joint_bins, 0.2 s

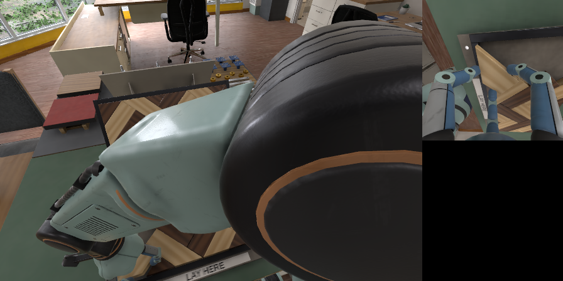R joints -56 15 116 -12 49 98, 210 327 55, -5 -8 -100, 83 -56 0, 54, tips 0 -33 146, 32 19 147, -31 18 146. Torso joints 171. Base. Camera 57 188 601, 66 -19 -72, -27 -96 0

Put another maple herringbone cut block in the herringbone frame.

129 131 129 127 124 128 71 128 128 128 128 128 128 128 128 128 128 128 128 128
